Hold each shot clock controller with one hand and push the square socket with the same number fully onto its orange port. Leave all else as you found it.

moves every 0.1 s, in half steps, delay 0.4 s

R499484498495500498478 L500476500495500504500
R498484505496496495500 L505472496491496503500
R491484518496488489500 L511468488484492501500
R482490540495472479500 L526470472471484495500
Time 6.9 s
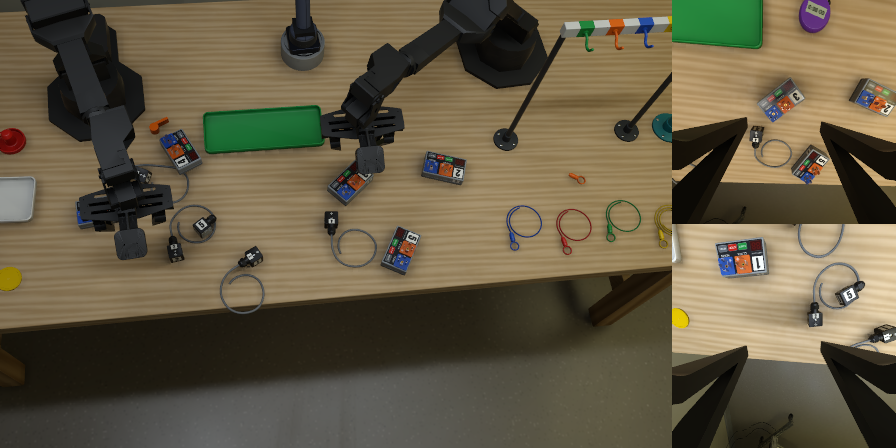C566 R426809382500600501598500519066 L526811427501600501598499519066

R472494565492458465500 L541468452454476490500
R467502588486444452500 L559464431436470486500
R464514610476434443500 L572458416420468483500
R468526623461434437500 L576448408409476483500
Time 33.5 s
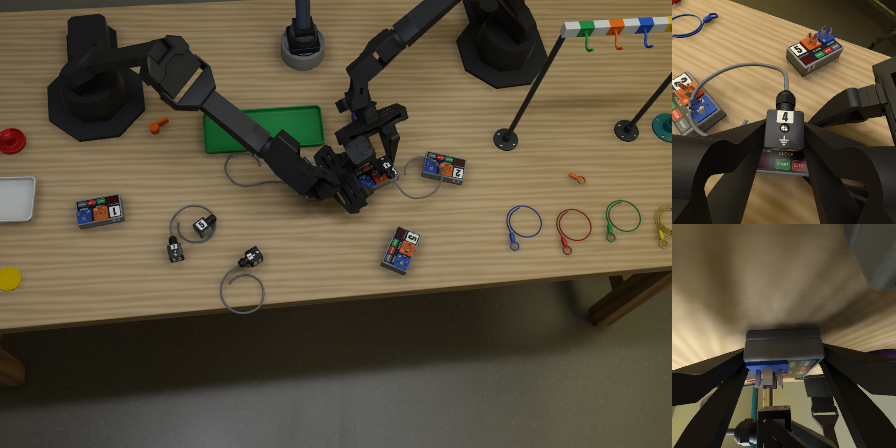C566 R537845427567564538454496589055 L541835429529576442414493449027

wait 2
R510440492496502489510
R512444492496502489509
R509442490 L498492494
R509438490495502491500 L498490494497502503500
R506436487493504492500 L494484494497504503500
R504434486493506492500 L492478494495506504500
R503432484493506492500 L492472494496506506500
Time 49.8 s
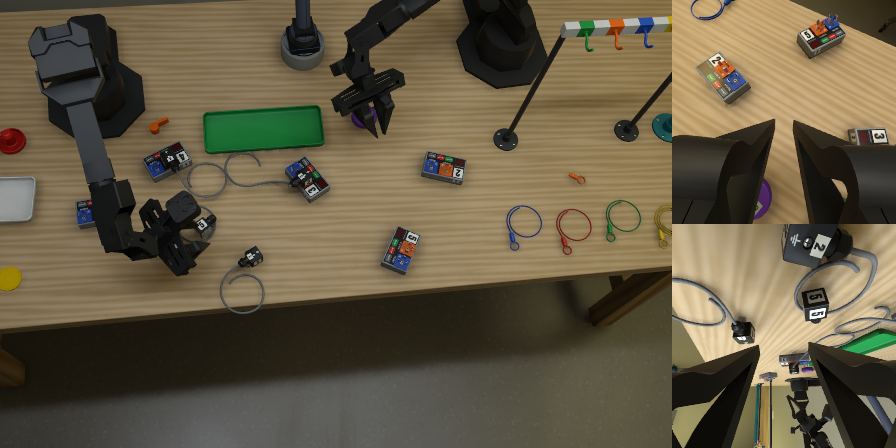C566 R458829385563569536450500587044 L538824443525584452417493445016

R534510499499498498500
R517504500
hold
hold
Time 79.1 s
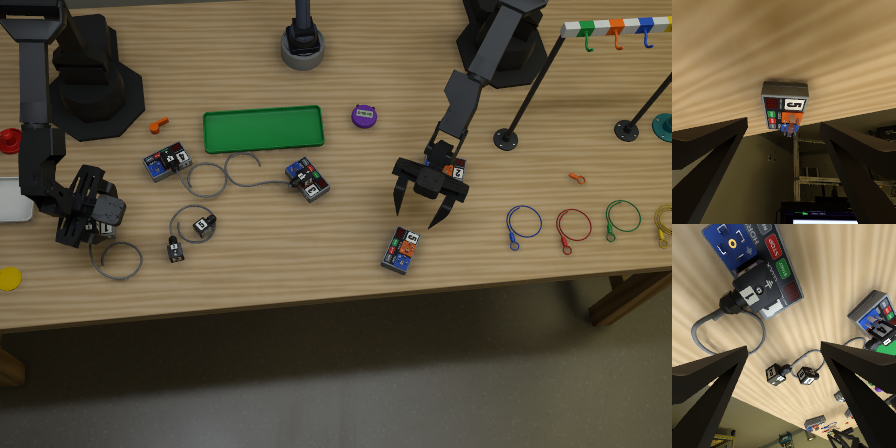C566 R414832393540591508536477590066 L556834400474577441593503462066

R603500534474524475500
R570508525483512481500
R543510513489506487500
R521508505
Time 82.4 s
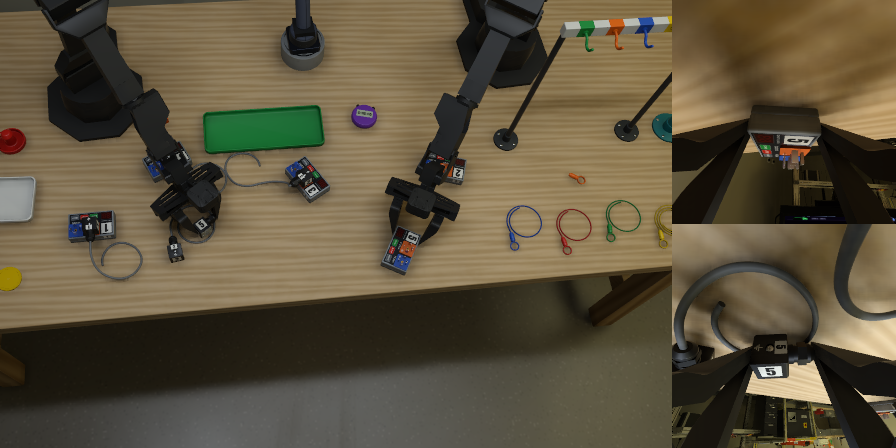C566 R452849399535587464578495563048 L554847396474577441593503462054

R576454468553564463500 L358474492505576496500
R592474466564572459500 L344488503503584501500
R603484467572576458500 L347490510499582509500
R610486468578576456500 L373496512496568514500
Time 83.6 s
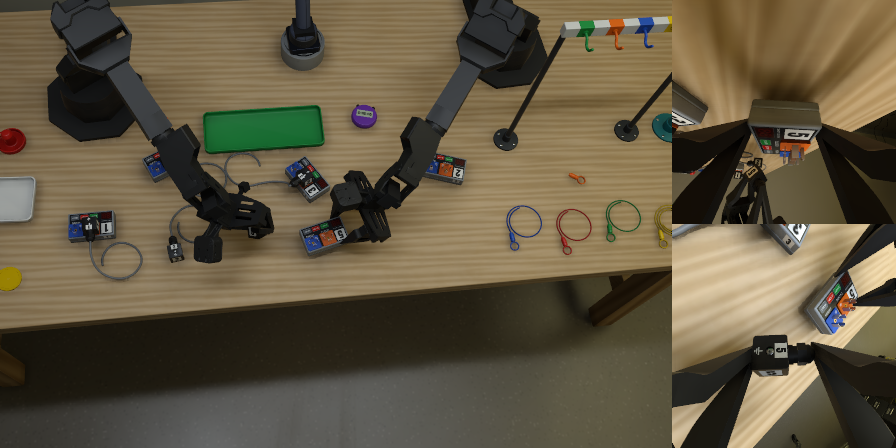C566 R485833390559581500573447456048 L518844396444579474540499408054

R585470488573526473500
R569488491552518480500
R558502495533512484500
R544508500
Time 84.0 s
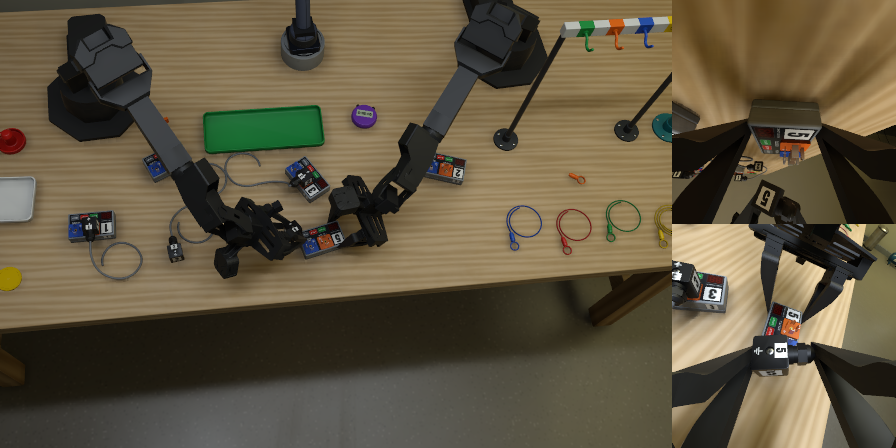C566 R502830387575564518545472415048 L517847396442577474540499408054

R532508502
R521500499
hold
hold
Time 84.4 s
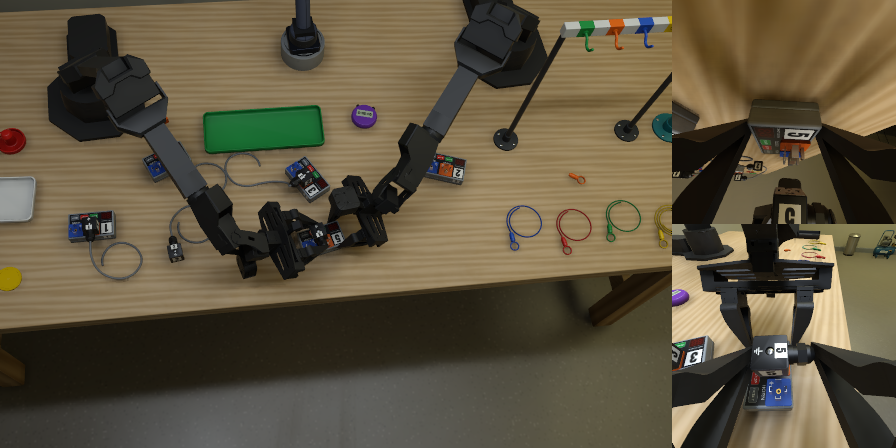C566 R513829386584548527531500405048 L517847396442577474540499408054

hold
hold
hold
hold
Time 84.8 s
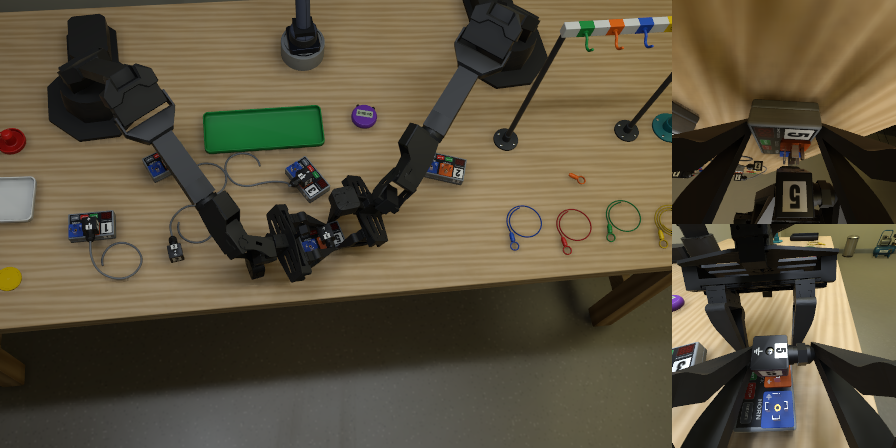C566 R516833387584546528531503405048 L517847396442577474540499408054

R509464495494500496500
R509450495490500497500
R509442495488500502500
R509438495485500505500
R511434494482500508500
R511432494480498509500
R511428494480498509500
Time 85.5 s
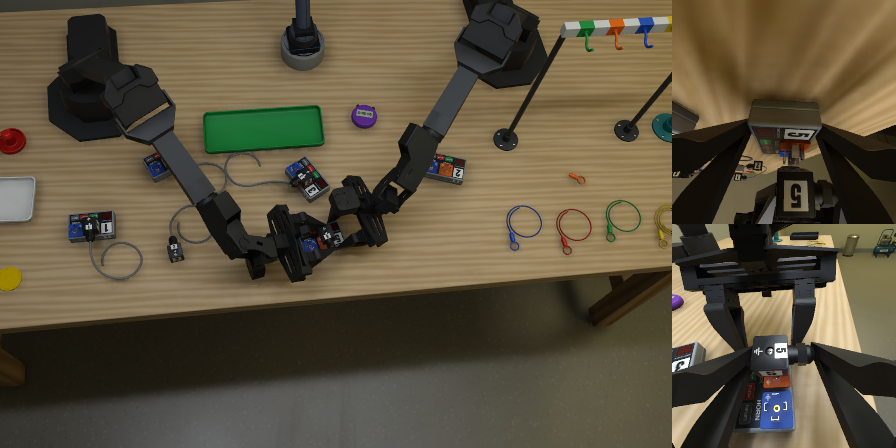C566 R516833386584547528531503405048 L517847396442577474540499408054

R509428495479500507500
R509428495482500502500
R509426495484500497500
R508426493485500494500
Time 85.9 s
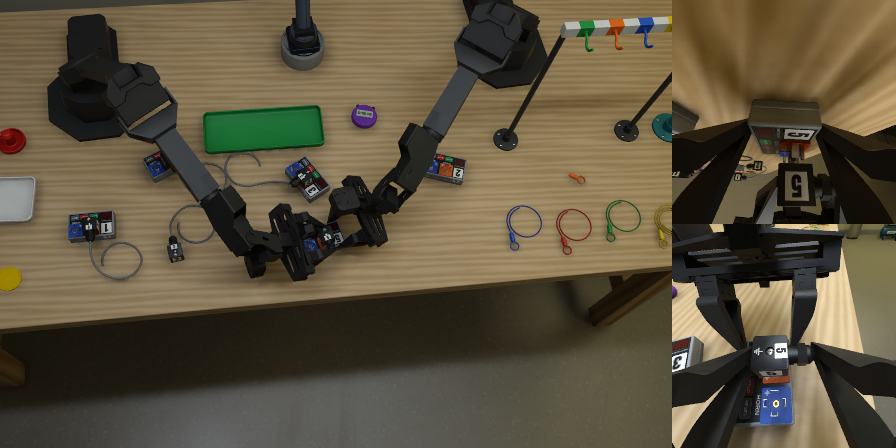C566 R516834386579555527531503405048 L517847396442577474540499408054

hold
hold
R511426494
hold
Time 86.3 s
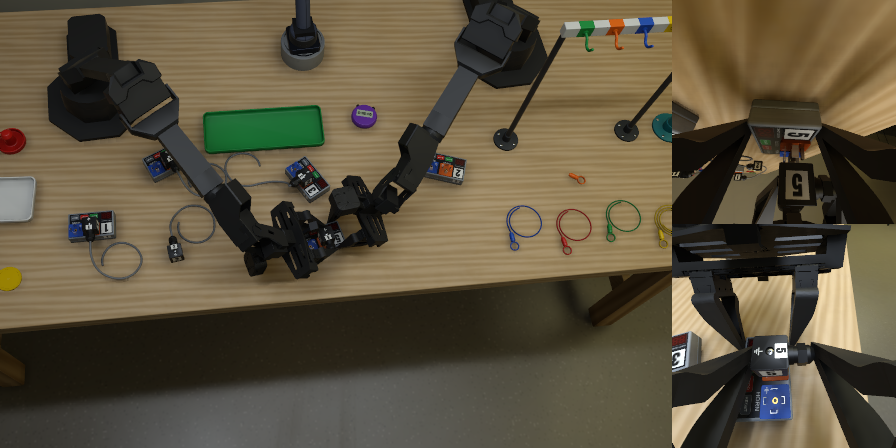C566 R516834387575561525531501405048 L517847396442577474540499408054

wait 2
R509436495490500491500
R509444495
R509464497494500494500
R508484499495498498500
R506492500497500497500
R506496500
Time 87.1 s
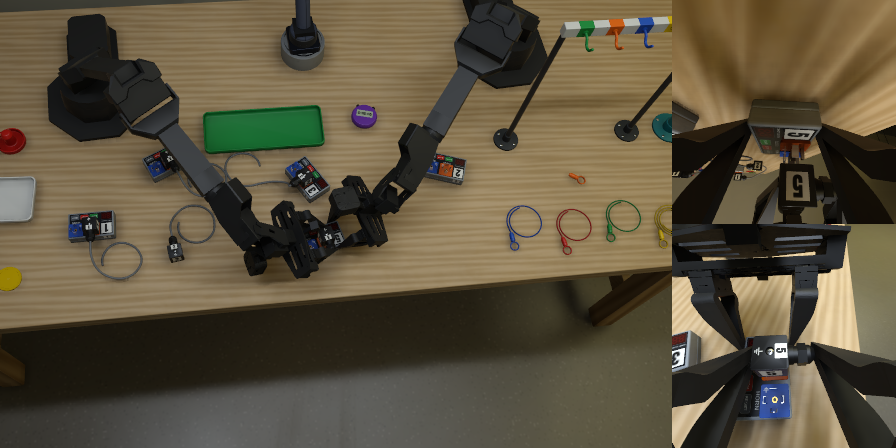C566 R516834387574562525532500405048 L517847396442577474540499408054

R504498501499500498500
R503500503
R501506504
R499514504501500502500
R498526505501498504500
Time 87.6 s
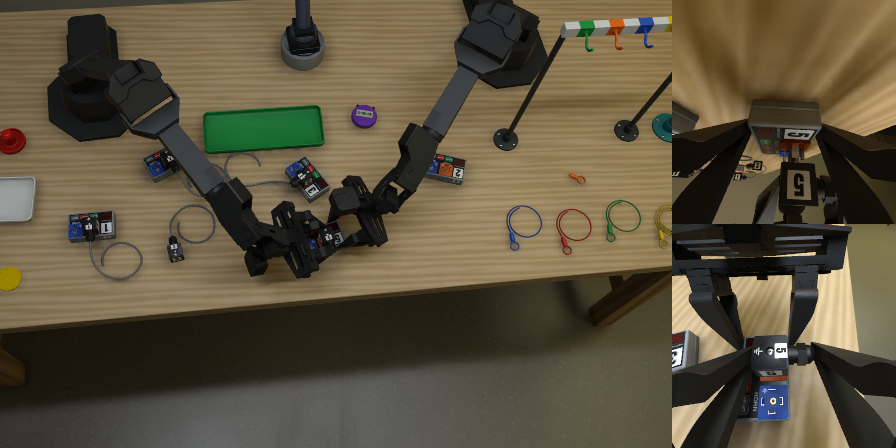C566 R516835386574562524532499405048 L517847396442577474540499409054

R496534506502498506500
R496536506
L496498501
hold
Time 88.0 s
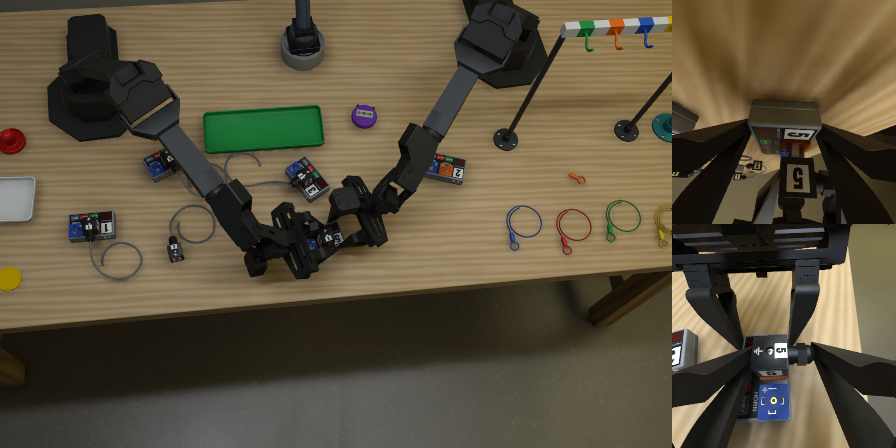C566 R516836387574562525532500405048 L517847396442577474541499409054

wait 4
R500492500498500501500
R504464494496500495515
R504458494
R506456494495500493500
hold
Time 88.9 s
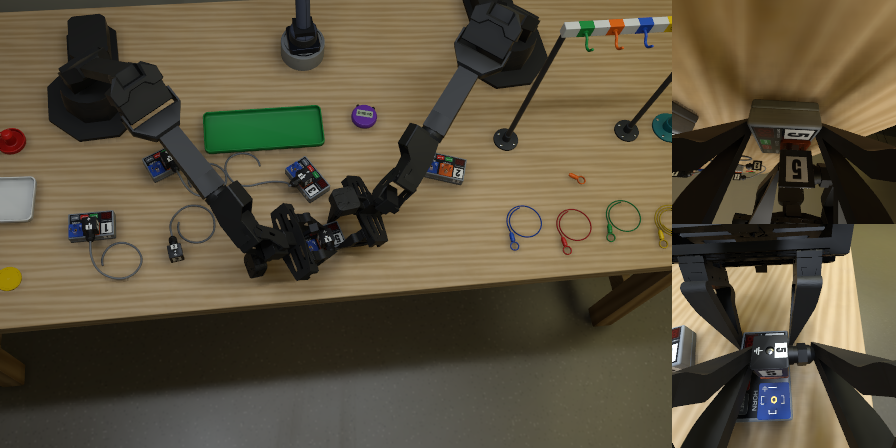C566 R516837387574563525532501405048 L517847395442577474541499409054

R506454494
R506436492493500492500
R504414492490500491500
R502400493
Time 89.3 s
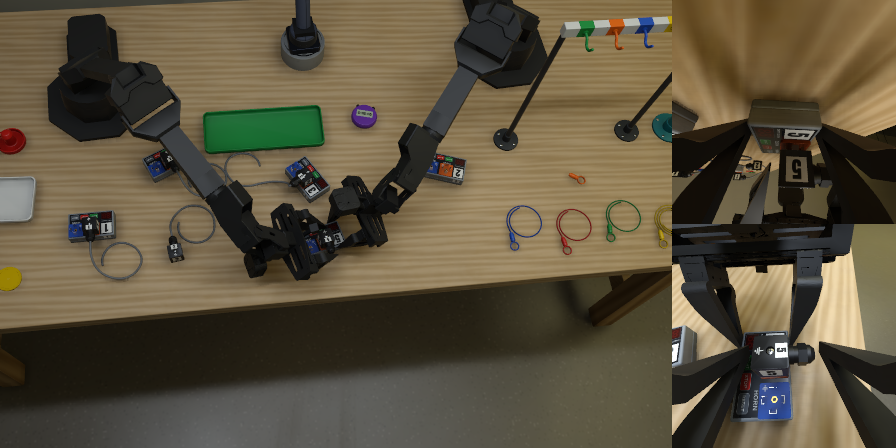C566 R516837387574563525532501405063 L517847395442577474541499409054

R501388491
R501384491
R501392491490500489460
R502406493490500489460
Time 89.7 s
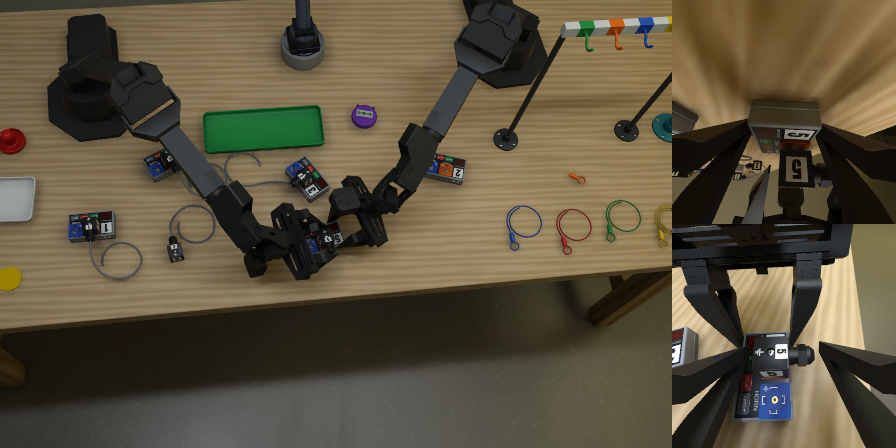C566 R516836387573563526532502405063 L517847395442577474541499409054

R502416493490500489460
R502424495490500491465
hold
hold
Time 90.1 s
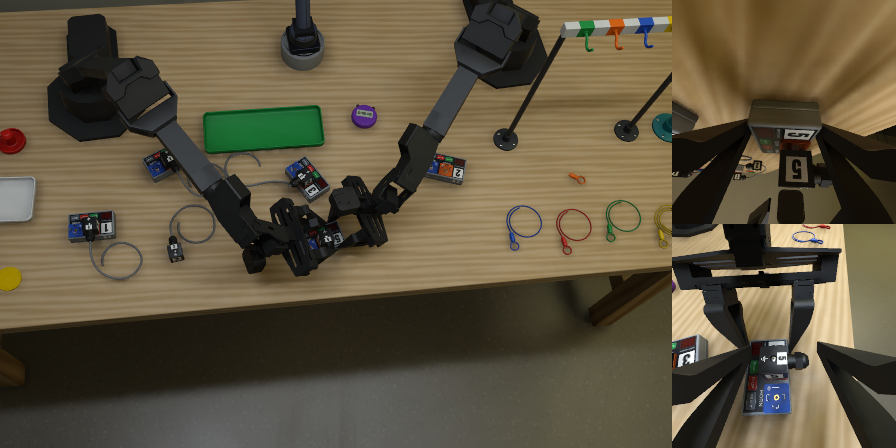C566 R515830387574563526532501405055 L517847395442577474541499409054

hold
hold
R504430494
R504434499
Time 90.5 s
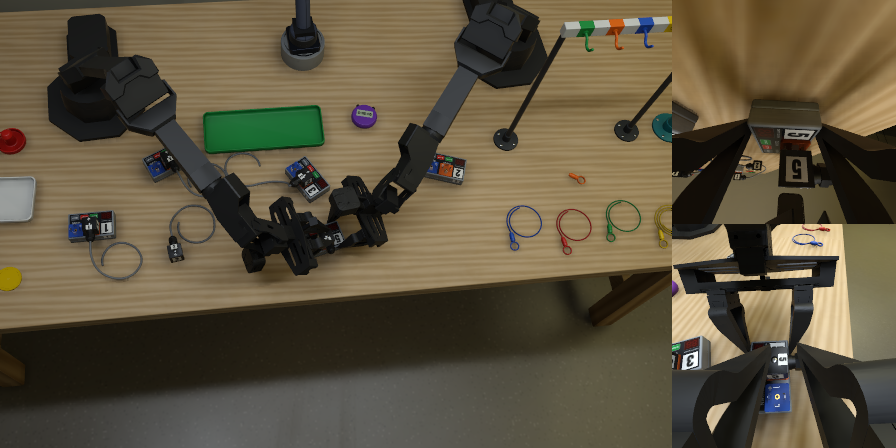C566 R515829387574562526532501405019 L517847395442577474541499409054

R503440503
R503446508
R504452511
R504452511
R503452509
R504454505493502492500
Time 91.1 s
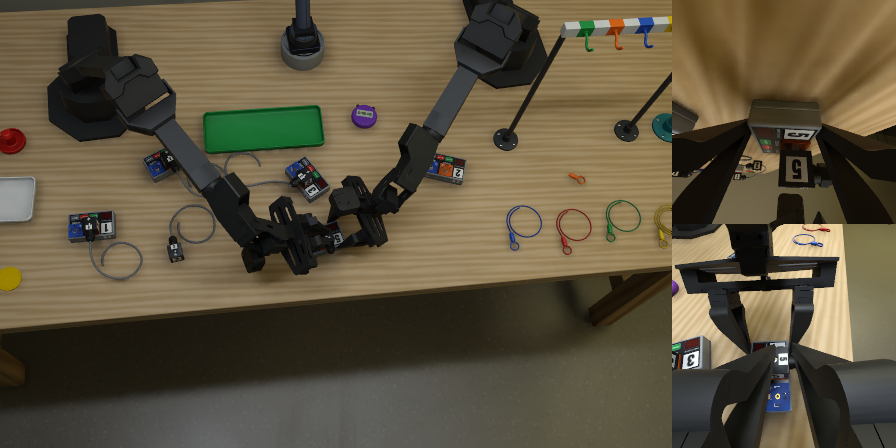C566 R515829387574562526532501405016 L517847395442577474541499409054

R503462503494502494500
R497496503496500501500
R491532505501498508500
R484562508512506517500
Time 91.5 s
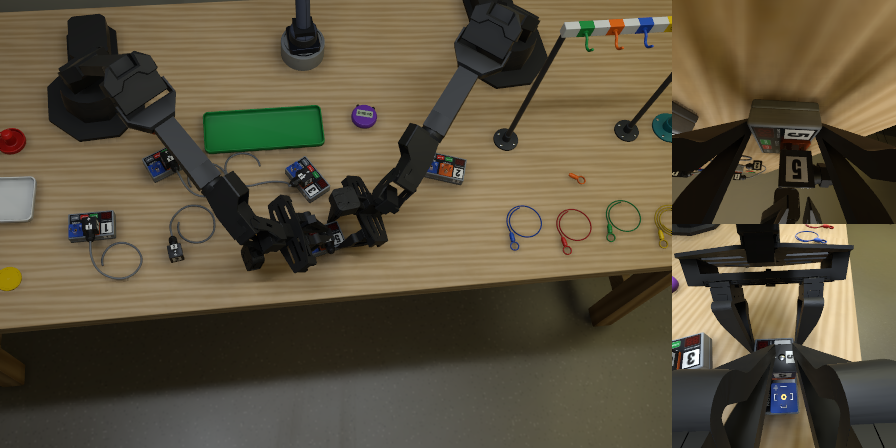C566 R515831389574562526532501405016 L517847395442577474541499409054

R478586510520510523500
R478590510504494518500
R478590510484476510500
R478592510496486514500
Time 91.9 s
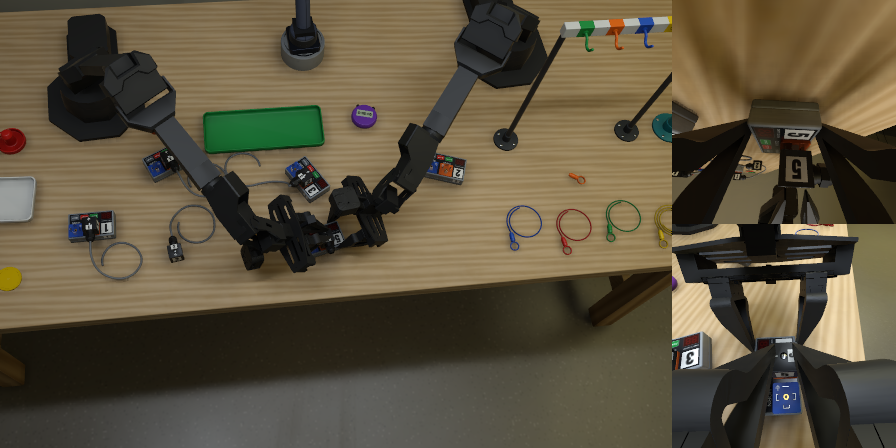C566 R515833389574563525531501405016 L517847395442577474541499409054

R478592510519508523500
R478592510512502521500
R478592510492484513500
R478592510499490515500
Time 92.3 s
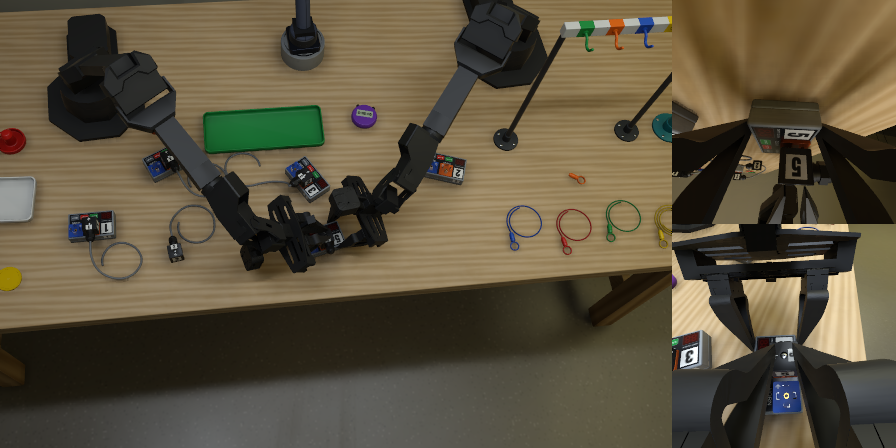C566 R514833389573563525534499406016 L517847395442577474541499409054

R480590509520508521500
R480588509513502519500
R480588509493484511500
R480588509501492515500
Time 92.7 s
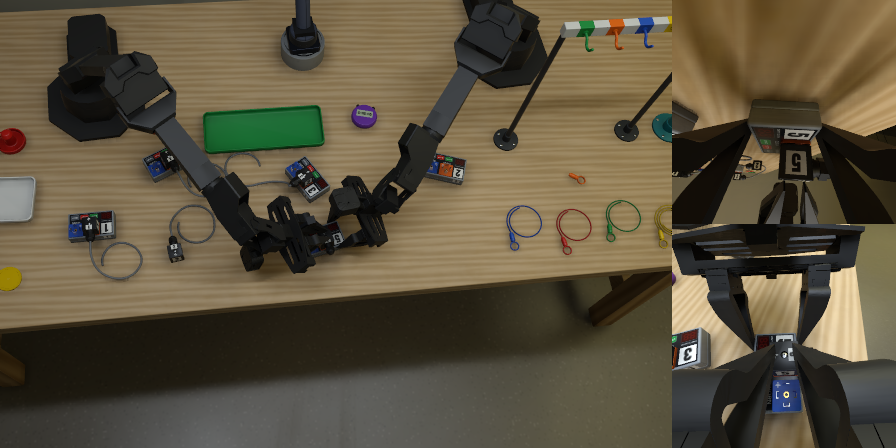C566 R514834389573563525534499406016 L517847395442577474541499409054

R480588509520510523500
R480588509511502519500
R480588509491482511500
R480588509491482511500
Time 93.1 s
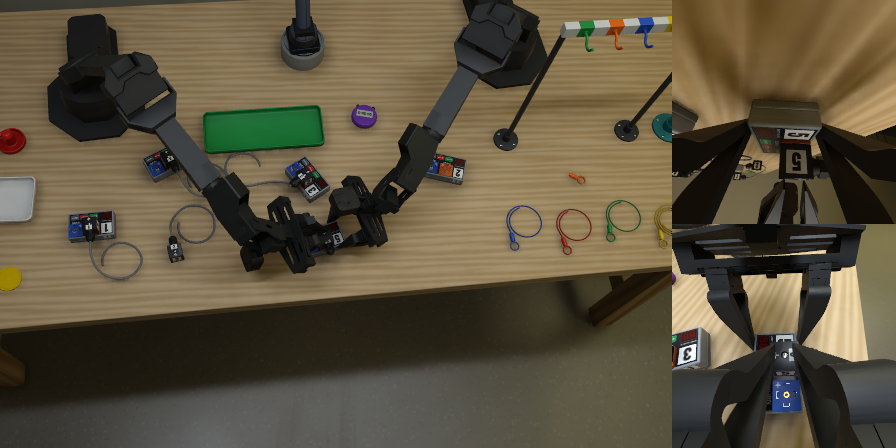C566 R514834389573563526534499406015 L517847395442577474541499409054

R480588509503494516500
R480588509514504521500
hold
hold
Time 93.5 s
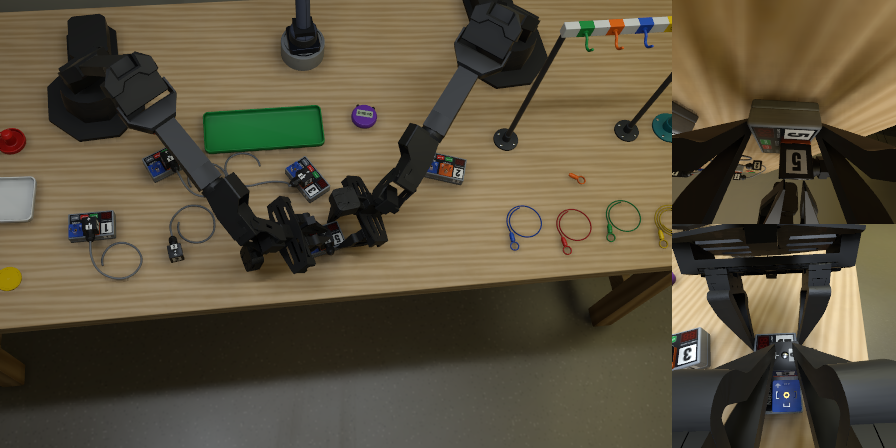C566 R514834389573563526534499406015 L517847395442577474541499409054

hold
hold
hold
hold
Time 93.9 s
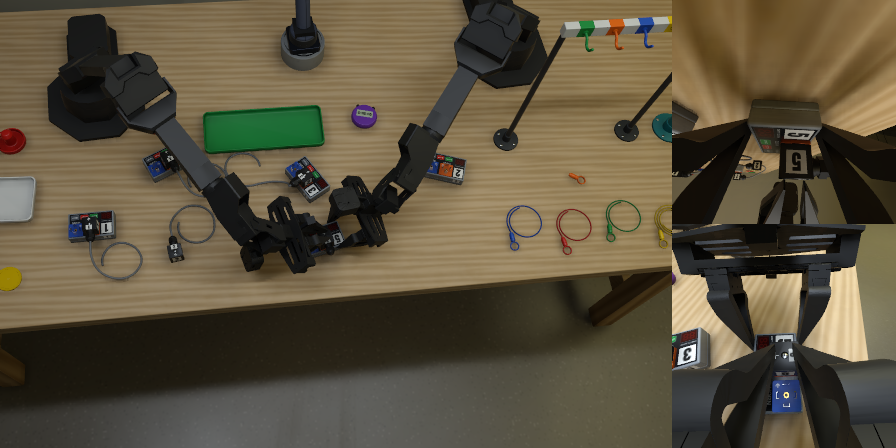C566 R514834389573563526532501405016 L517847395442577474541499409054

R488508502499498504500 L495474498496500501512
R494438496492500494500 L493456492493500505500
R482418491486498496500 L493450492
R464414487479498501529 L493448492492500507500
R435420478463496511500 L493440492
R407440471448494520500 L493432492490500508500
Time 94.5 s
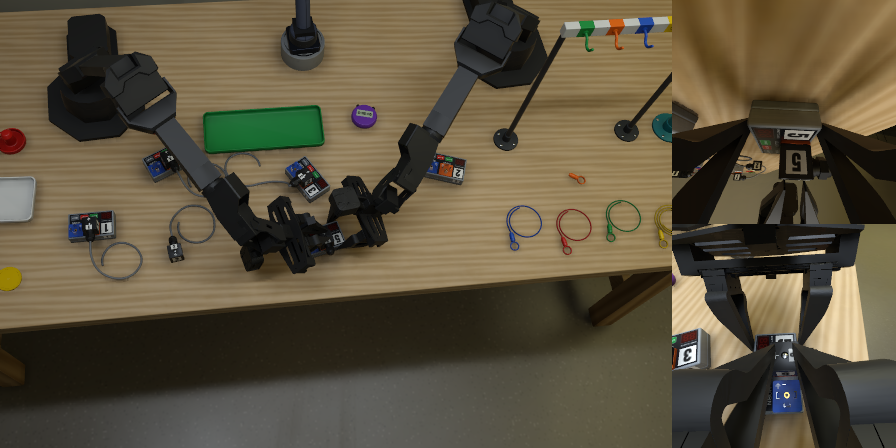C566 R514834389573563526532502405016 L517847395442577473541499409062

R376464465431486532500 L497420492
R353480462419478541500 L502408495492498507500
R338484465413470547500 L510392503496496506500
R332482467409462550500 L516384516502492506500
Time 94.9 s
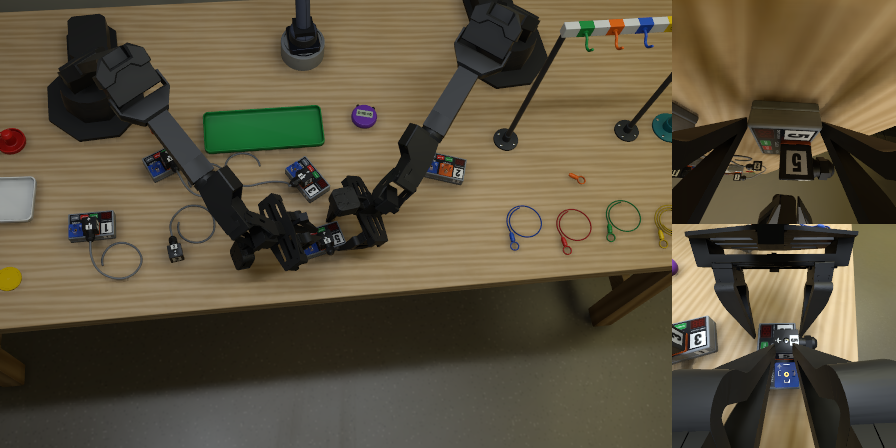C566 R508831388568570521534495406016 L517847396442577474541499409066

R332474473410454552500 L517388537517482500500
R335466481412446552500 L516400560530472496500
R342458491416438552500 L518424583547456488500
R351454498421432553500 L519448597552444480500
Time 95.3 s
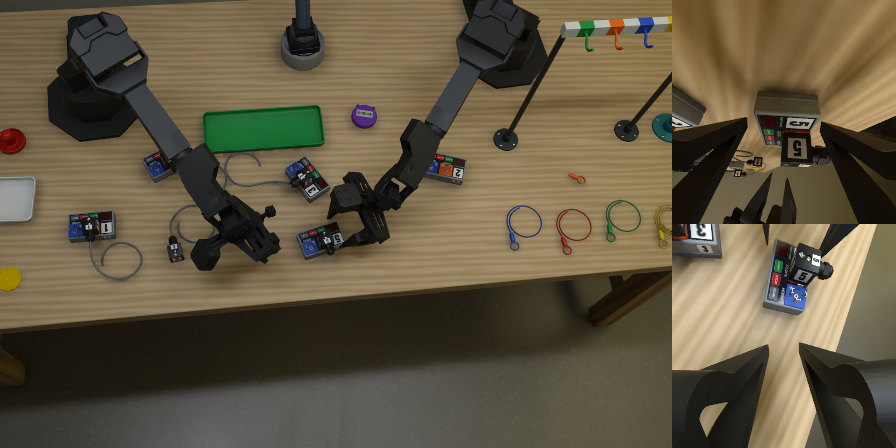C566 R485835383547588498550471418032 L518843396443578474542500409066

R366452510425426553500 L528468598553432471500
R384454519431424551500 L539480594547424465500
R409464523440428546500 L550484584539416459500
R431480522452438538500 L558482577527412455500
